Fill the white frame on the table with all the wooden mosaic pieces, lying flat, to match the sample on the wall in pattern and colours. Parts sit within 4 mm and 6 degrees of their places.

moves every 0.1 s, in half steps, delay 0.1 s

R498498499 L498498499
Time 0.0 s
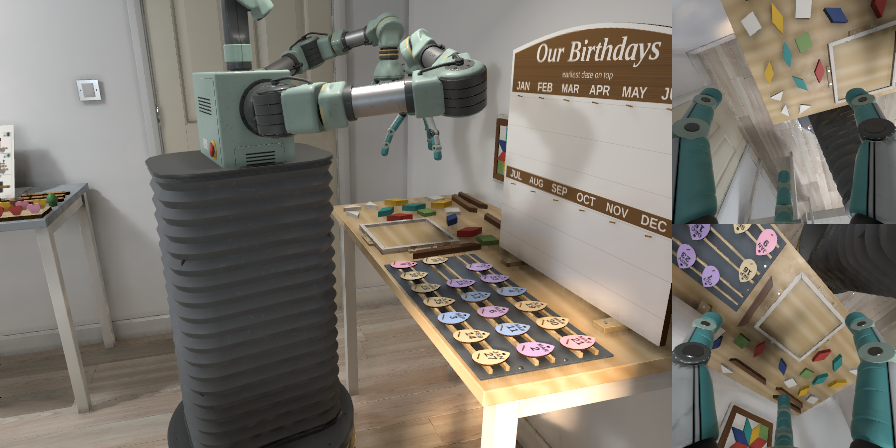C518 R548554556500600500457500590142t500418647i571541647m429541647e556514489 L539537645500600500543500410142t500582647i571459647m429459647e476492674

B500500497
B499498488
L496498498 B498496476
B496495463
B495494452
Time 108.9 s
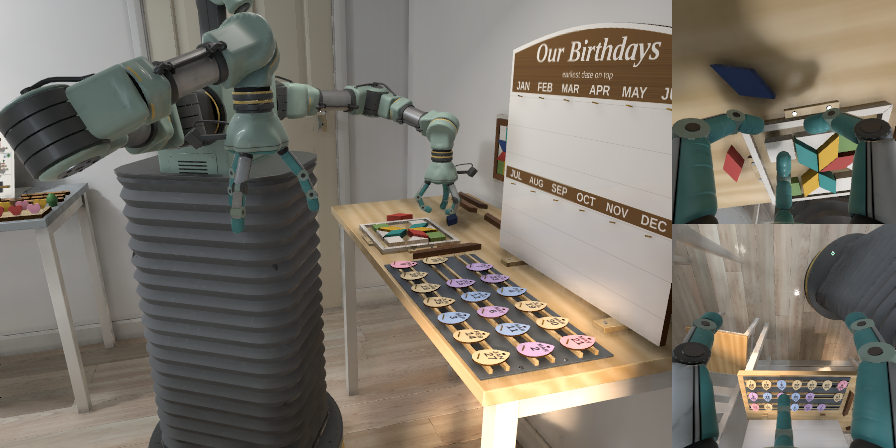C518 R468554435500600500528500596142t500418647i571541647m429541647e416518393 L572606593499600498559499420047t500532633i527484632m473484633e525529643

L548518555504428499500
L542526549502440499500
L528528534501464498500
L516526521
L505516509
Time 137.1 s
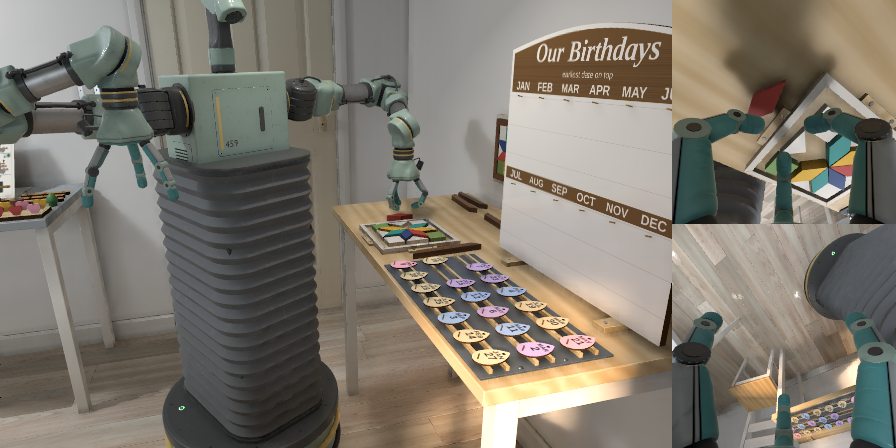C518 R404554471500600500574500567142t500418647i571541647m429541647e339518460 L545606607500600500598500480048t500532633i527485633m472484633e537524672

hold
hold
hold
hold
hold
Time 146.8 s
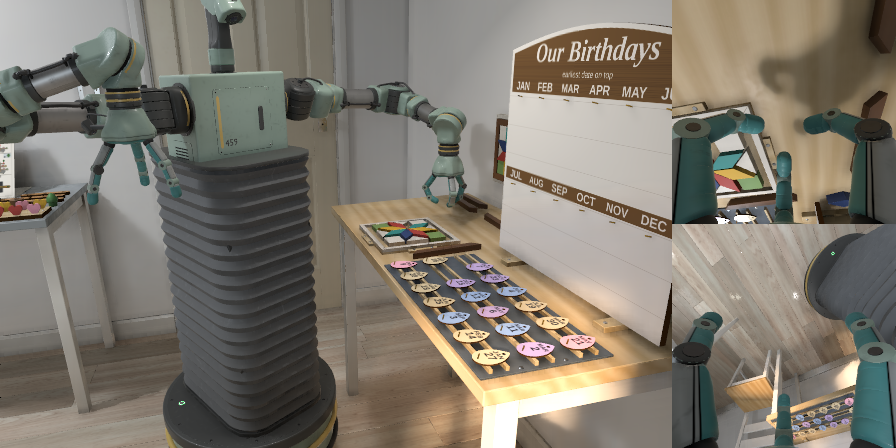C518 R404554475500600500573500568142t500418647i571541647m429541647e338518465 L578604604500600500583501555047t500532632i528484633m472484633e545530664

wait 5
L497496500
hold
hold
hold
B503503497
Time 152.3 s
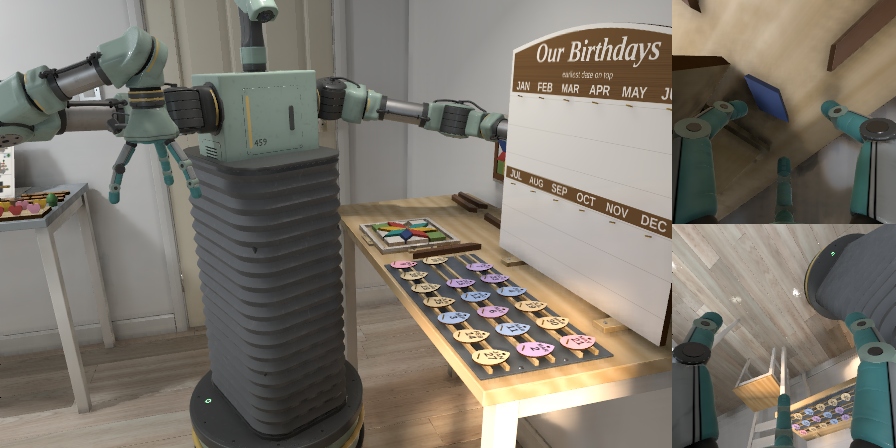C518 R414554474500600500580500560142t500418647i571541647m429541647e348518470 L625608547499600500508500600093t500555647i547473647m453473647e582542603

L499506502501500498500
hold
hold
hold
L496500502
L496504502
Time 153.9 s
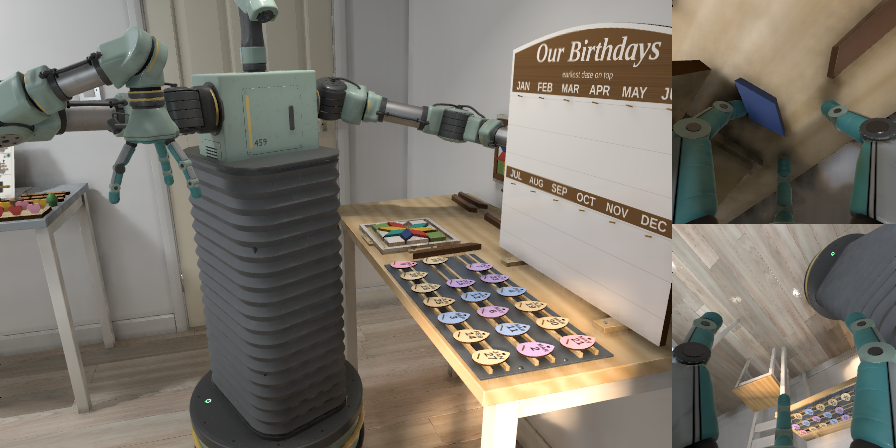C518 R414554474500600500580500560142t500418647i571541647m429541647e348518470 L626613550500600500508500600093t500555647i547473647m453473647e582545604

L503494512
L500488503
L498480499
L496476499
L496478502
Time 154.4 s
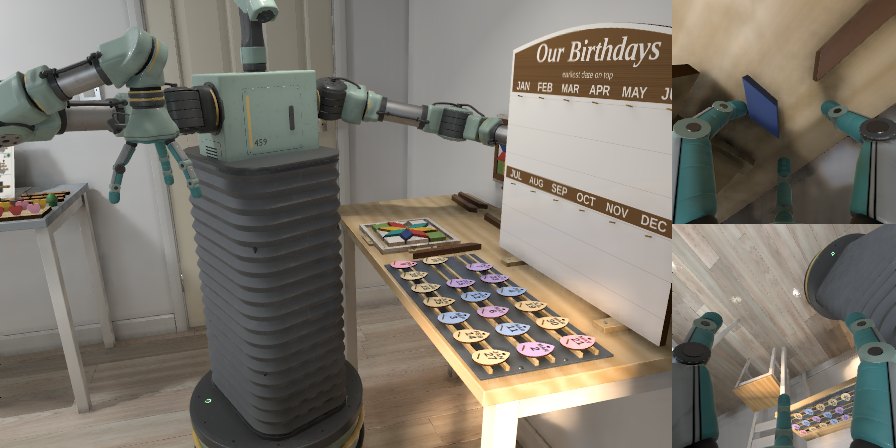C518 R415554474500600500580500560142t500418647i571541647m429541647e348518470 L627612552500600500508500600093t500555647i547473647m453473647e582544606

L498484503
hold
hold
hold
L498492499
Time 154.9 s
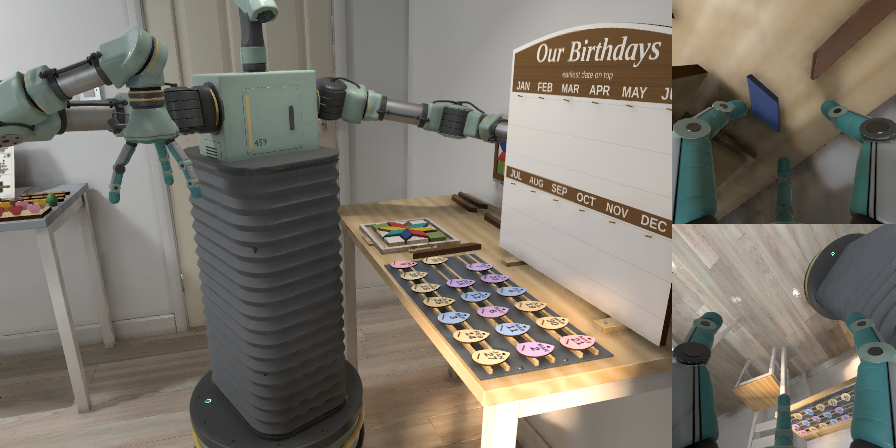C518 R415554474500600500580500560142t500418647i571541647m429541647e348518470 L627609552500600500508500600093t500555647i547473647m453473647e582543607

L500486500
L502476501
L506470505499498502500
L523476510499494502500
L534488514500494500500
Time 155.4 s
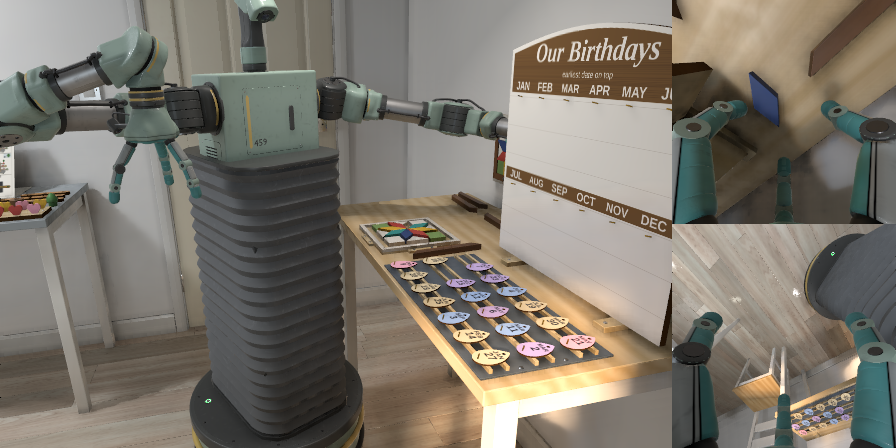C518 R415554474500600500580500560142t500418647i571541647m429541647e348518470 L628606553499600500507500600093t500555647i547473647m453473647e582542607

L533500516
L524504514501502498500
L511504511501504498500
L504502508498506499500
hold
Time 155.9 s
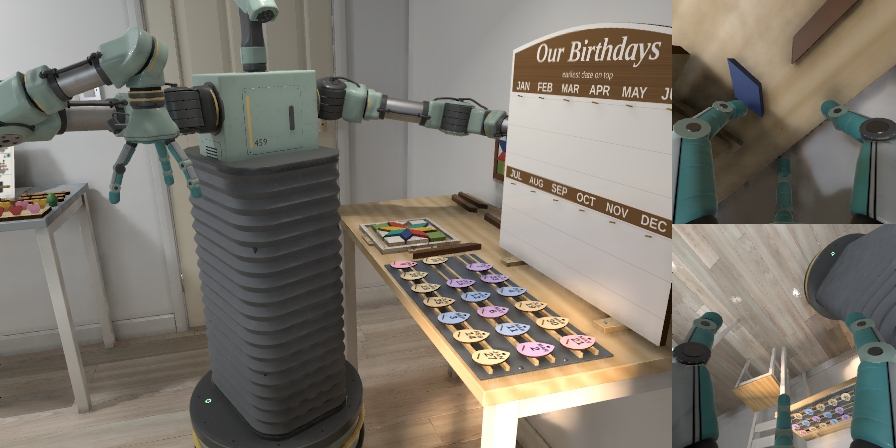C518 R415554474500600500580500560142t500418647i571541647m429541647e348518470 L633606555500600501506500600093t500555647i547473647m453473647e582541604

hold
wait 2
Lt500504501i504498501m496498501
L499496502t500511502i511494502m489494502
Lt500522500i515491501m485491501
Lt500522499i515491500m485491500
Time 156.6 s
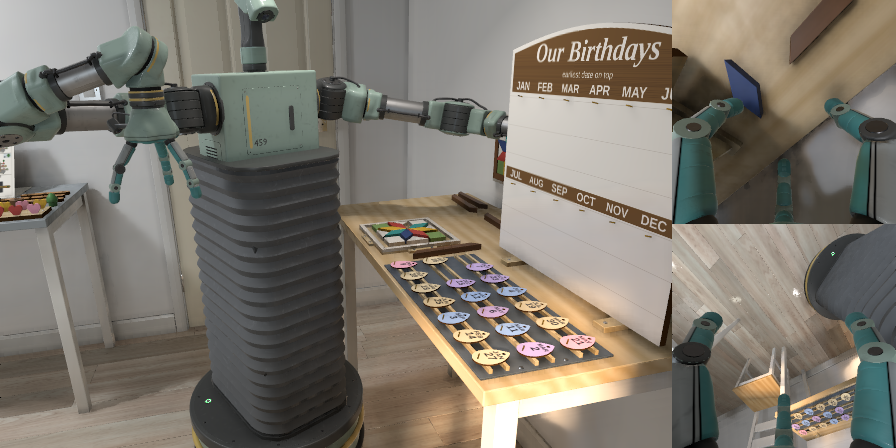C518 R415554474500600500580500560142t500418647i571541647m429541647e348518470 L634606556500600500508500600108t500562649i554469648m446469648e582541604

Lt500514499i514492498m486492498
Lt500506499m490494498
Lt500502500
Lt500503499
L497496500500502500500t500496500i497502500m504502500
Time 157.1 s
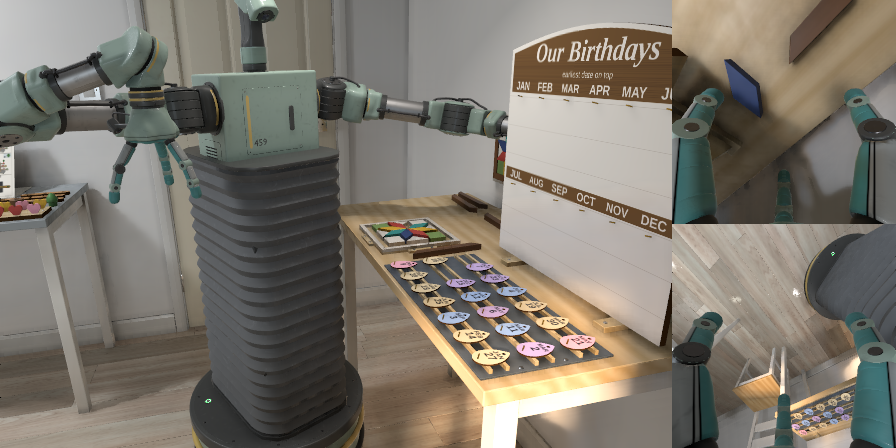C518 R415554474500600500580500560142t500418647i571541647m429541647e348518470 L634606556500600500508500600142t500581647i570460647m429459647e582541604

L493496505500514500500t500488500i490506500m511506500
L488494508498526499500i490506500
L483492515497538498500t500491499i491505499m509506499
L481490518498544496500t500494499i491505499m509506499
L481490518498548496500t500494500i490505500m510506500
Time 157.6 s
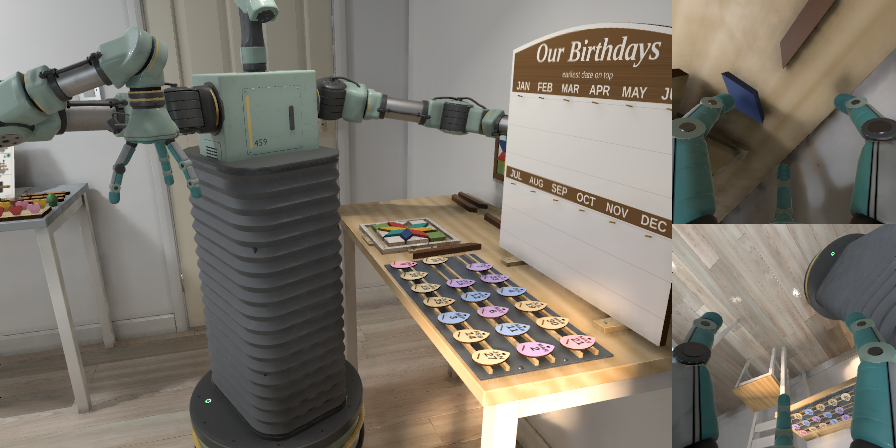C518 R415554474500600500580500560142t500418647i571541647m429541647e348518470 L632606557501600499523501597120t500569647i559467647m442466647e583540607

L481492518500548497500t500494500i489506500m511506500
L482492516498548499500t500493500i489506500m512506500
L480492515500548497500t500493500i490506500m511506500
L483492515500548497500t500492500i489506499m511506498
L482492514500548497500t500492500i489506495m511506494
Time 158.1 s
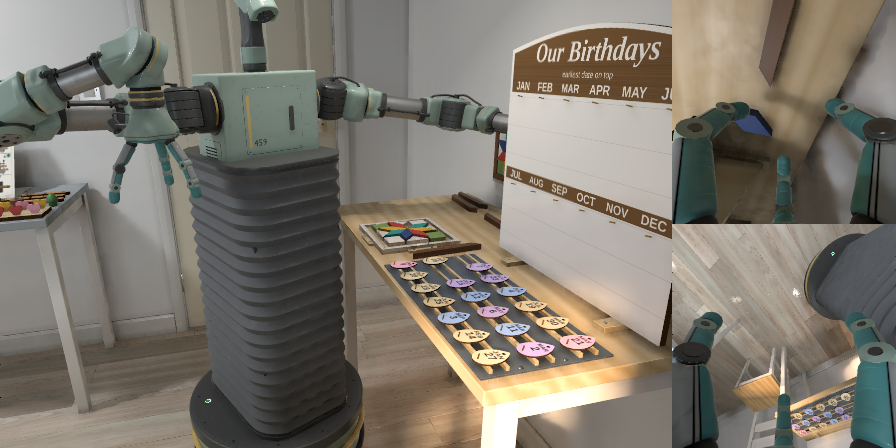C518 R415554474500600500580500560142t500418647i571541647m429541647e348518470 L628604560502600498556501583089t500559647i543475646m458475646e582539615

L484492513500548497500t500491500i490506491m510506491
L484492510500548497500t500491499i489506487m510506488
L484494510501548496500t500490497i496502494m504502494
L485494509501548496500t500488492i496502494m503502495
L485496509502548497500t500488490i499501498
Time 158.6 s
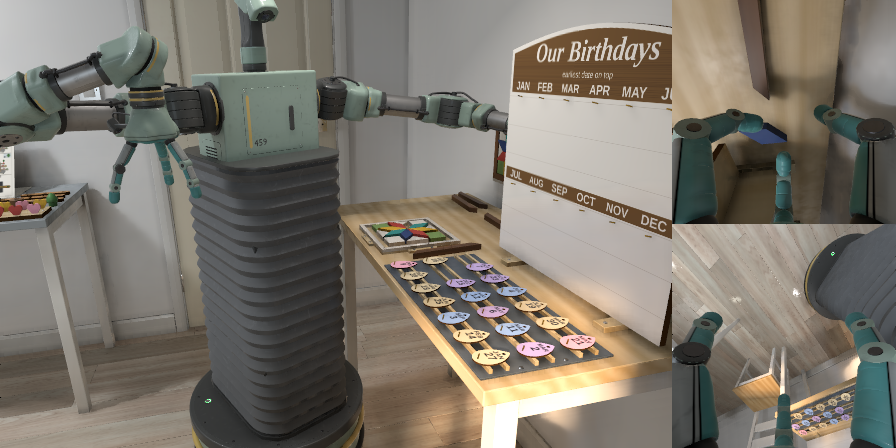C518 R415554474500600500580500560142t500418647i571541647m429541647e348518470 L625603562504600497582499557058t500544645i529483635m472483634e582537621

L487496507502548497500t500489490i500501499m500501499
L488496506502548497500t500494499i496503498m504502498
L488496503502548497500t500502503i500500499m500500499
L488496503502548497500t500500499
L488496503504548498500i500499500m500501500
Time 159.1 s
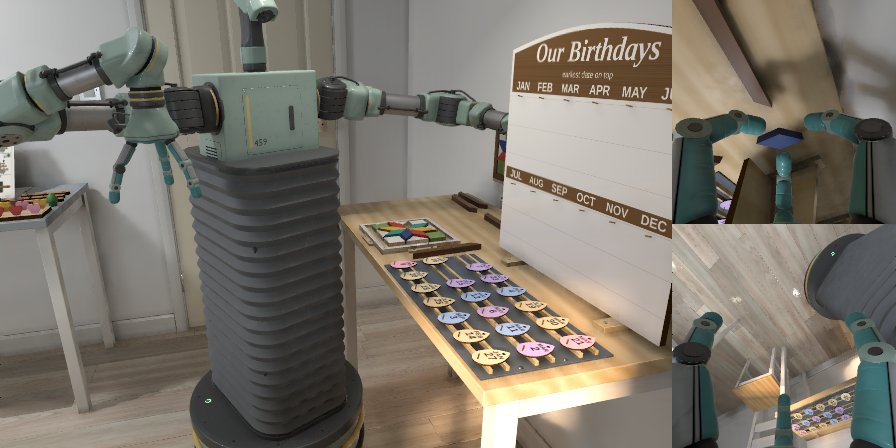C518 R415554474500600500580500560142t500418647i571541647m429541647e348518470 L623603563505600497597496524047t500534639i526485632m474485632e582536624

L489496504504548498500t500497497i496502499m504502499
L489496501504548498500t500499497i500500501m500500501
L490496500503548500500
L490498500503548500500
L490498500502548501500
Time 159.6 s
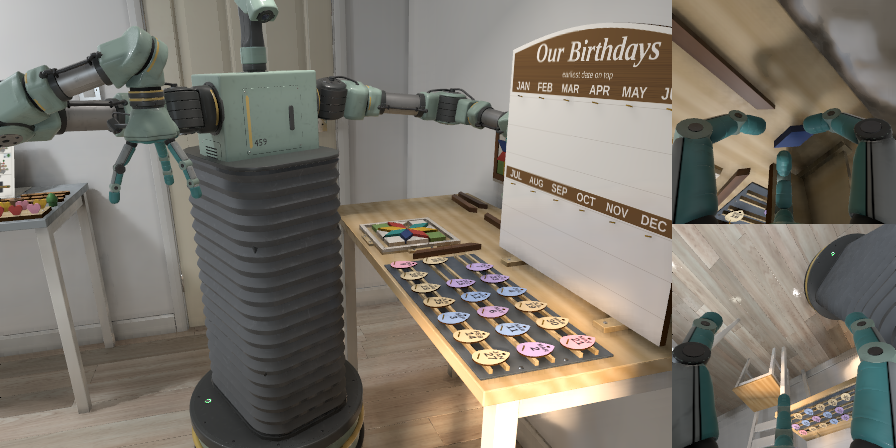C518 R415554474500600500580500560142t500418647i571541647m429541647e348518470 L621603563506600498599494488045t500532633i526485633m474485633e581535625

L490498500500548500500
L490496497499548502500
L491496495499548502500
L491496495499548502500
L492498494498548503500
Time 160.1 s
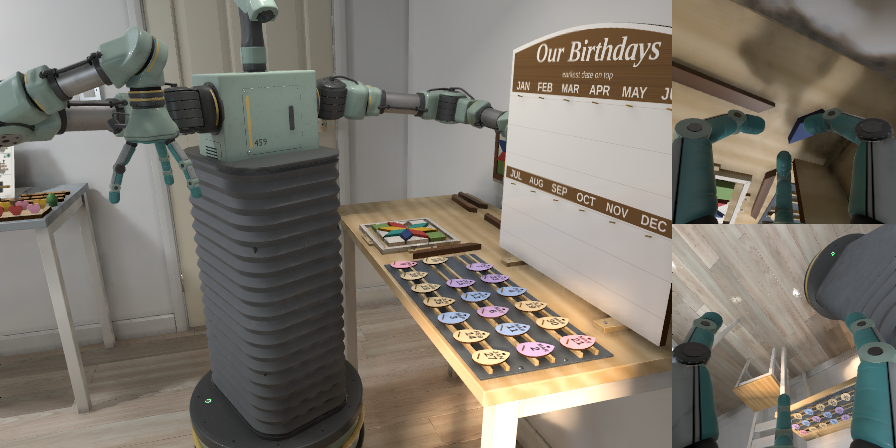C518 R415554474500600500580500560142t500418647i571541647m429541647e348518470 L619603563504600496589495454046t500532633i527484633m473485633e581534625

L492498494498548503500
L493498492496548505500
L495498491496548505500
L495500491496548505500
L496502489498546503500
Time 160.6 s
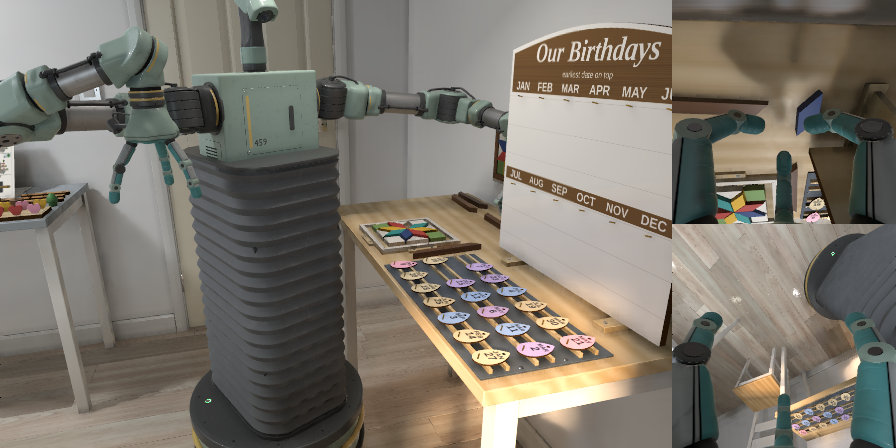C518 R415554474500600500580500560142t500418647i571541647m429541647e348518470 L617603561499600494566496425046t500532633i527484633m473485633e582534624

L499502489498546503500
L500504487498548503500
L501506486498548503500
L501508483499548502500
L502508484499548502500
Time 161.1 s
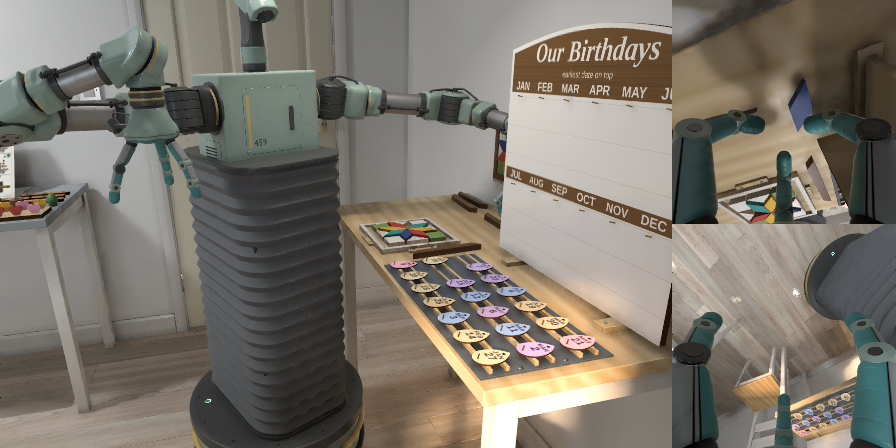C518 R415554474500600500580500560142t500418647i571541647m429541647e348518470 L617605558494600493536496407046t500532633i527484633m473485633e582534620

L502510484499548502500
L504510482500548503500
L504512482500546503500
L505514484499544502500
L504518485499538502500
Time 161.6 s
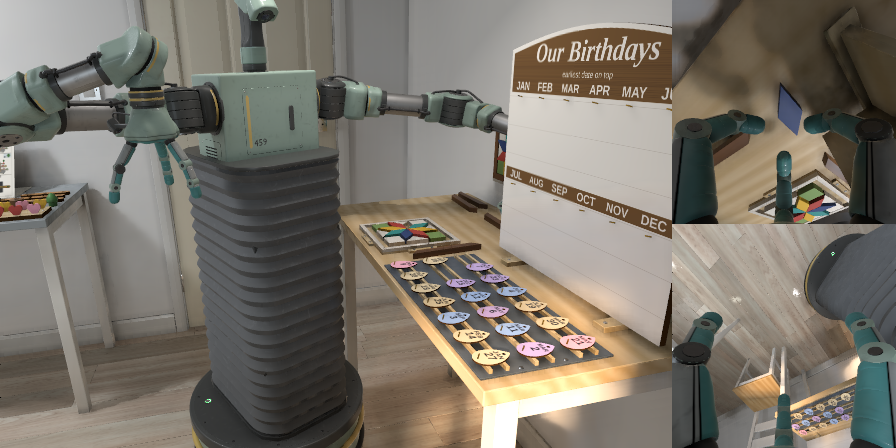C518 R415554474500600500580500560142t500418647i571541647m429541647e348518470 L618608554490599496502496400046t500532633i527484633m473485633e583535613

L503518490499532502500
L501518493499522502500
L500516497
L498512499
hold
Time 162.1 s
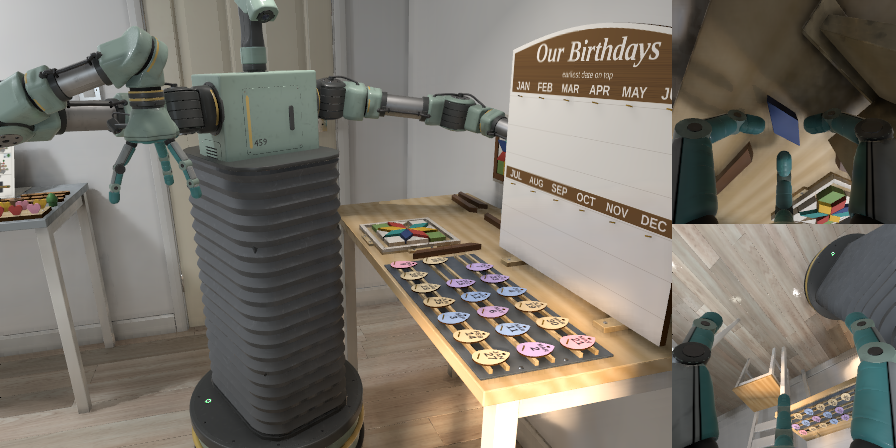C518 R415554474500600500580500560142t500418647i571541647m429541647e348518470 L619612552488599497483495402046t500532633i527484633m473485633e583537607

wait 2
L498498503
L498502503
L498504503
L496506502
L497506500501502498500
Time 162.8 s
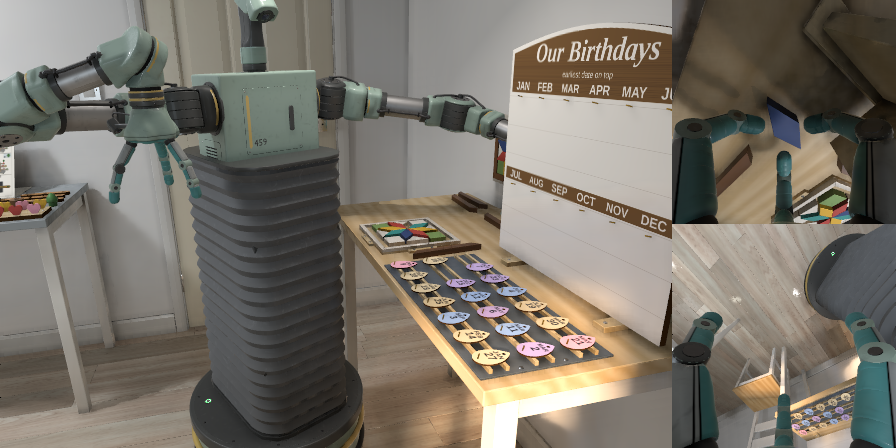C518 R414554474500600500580500560142t500418647i571541647m429541647e348518470 L619613552488599497483495402046t500532633i527484633m473485633e583538607

L497506500
L499506502
L499504502500500500500
hold
hold
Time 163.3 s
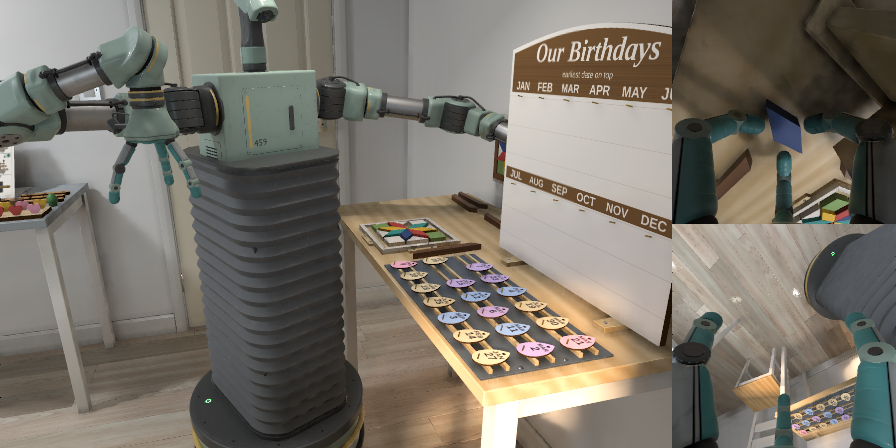C518 R415554474500600500580500560142t500418647i571541647m429541647e348518470 L619615552489599498482496402046t500532633i527484633m473485633e583539607

hold
Lt500496500i495503500m505503500
hold
hold
Lt500495500i495503500m505503500
Lt500494500i495503500m505503500
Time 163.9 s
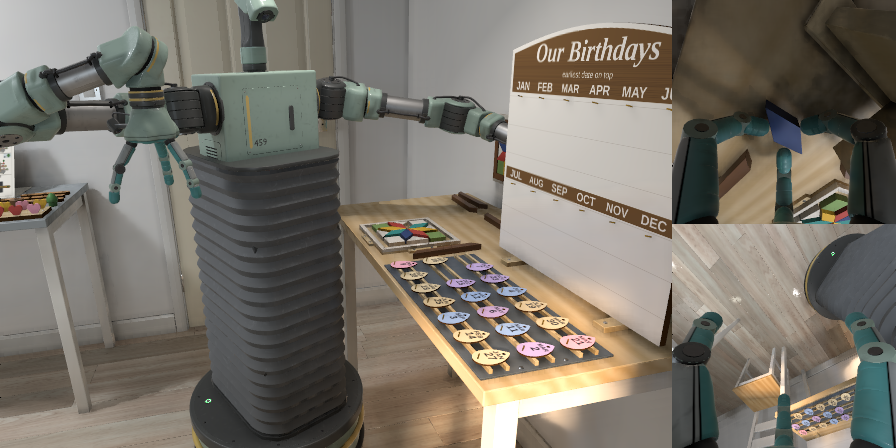C518 R415554474500600500580500560142t500418647i571541647m429541647e348518470 L619615552488599498482496402037t500528633i522487633m478487633e583539607

Li495503500
Lt500500499i498501498m502501498
Lt500498497i496503496m505503496
Li495504496m505504496
Lt500496498m505504497
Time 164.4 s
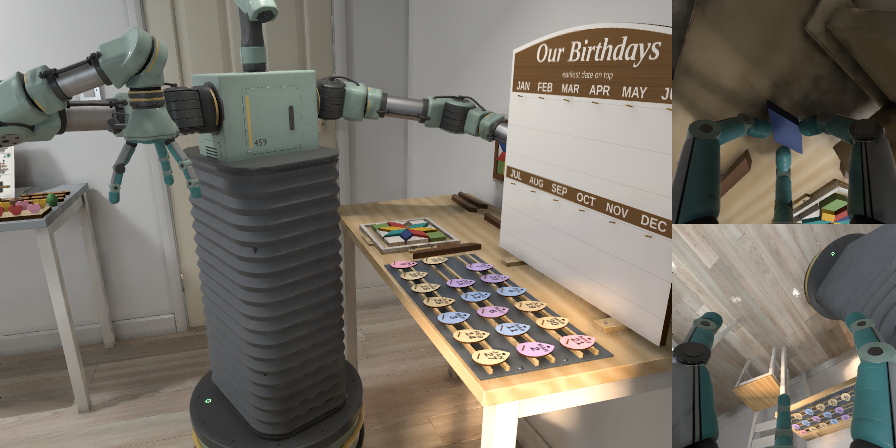C518 R414554474500600500580500560142t500418647i571541647m429541647e348518470 L619615552488599498482496402032t500526632i519488632m481488632e583539607

Lm504504498
hold
L499498502m503504498
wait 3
Li498504499m503505498
hold
L499494502
